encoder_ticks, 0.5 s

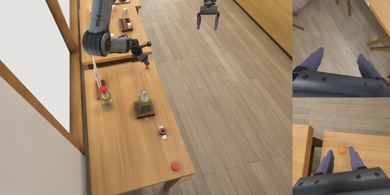R joints 14 55 -103 113 19 -36 -149, 148 -146 77, 28 36 -89, 79 -61 0, 43. L joints 69 41 -90 109 -53 -21 -130, 468 69 297, 24 -39 -89, -96 6 -28, 94. Torso joints 652. Base. Camera 485 -956 944, -21 51 -83, 92 39 1
2209,2676,879,3338,2266,1641,354,43,2837,2511,1020,3287,1443,1812,571,94,652,0,0,2048

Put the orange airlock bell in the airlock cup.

2210,2647,887,3294,2250,1653,373,43,2837,2511,1020,3287,1444,1812,571,94,652,0,0,2048
